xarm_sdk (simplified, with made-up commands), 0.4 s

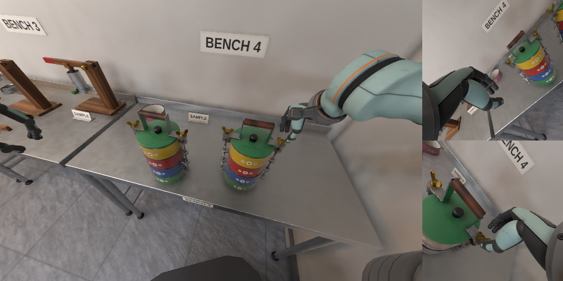R 392 -286 270, 0 1 -100, 95 -30 0, 30, tips 12 18 105, 18 61 106, 3 61 106. L 414 286 320, 16 -8 -98, -89 42 -18, 18, tips 13 -24 104, 18 -54 105, 4 -54 105. Base. Camera 157 -18 524, 68 -17 -71, -21 -98 3
right.set_servo_cartesian([391.7, -286.4, 269.8, 179.9, -0.4, 72.3])
right.set_gripper_position(313)
right.move_thumb(12.4, 18.3, 104.7)
right.move_index(17.6, 60.5, 105.7)
right.move_middle(3.0, 60.5, 105.5)
left.set_servo_cartesian([413.9, 285.8, 320.1, -169.5, -0.2, -115.3])
left.set_gripper_position(186)
left.move_thumb(12.7, -24.0, 104.3)
left.move_index(18.2, -54.3, 105.0)
left.move_middle(3.8, -54.3, 105.3)
base.move(0.0, 0.0, 0.0)

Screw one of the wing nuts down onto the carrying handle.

right.set_servo_cartesian([391.5, -287.4, 275.8, 179.9, -0.3, 72.3])
right.set_gripper_position(314)
right.move_thumb(12.6, 18.4, 104.7)
right.move_index(17.6, 60.6, 105.7)
right.move_middle(3.1, 60.3, 105.5)
left.set_servo_cartesian([414.0, 285.8, 320.0, -169.6, -0.2, -115.3])
left.set_gripper_position(191)
left.move_thumb(12.7, -24.1, 104.3)
base.move(-0.1, 0.1, 0.0)
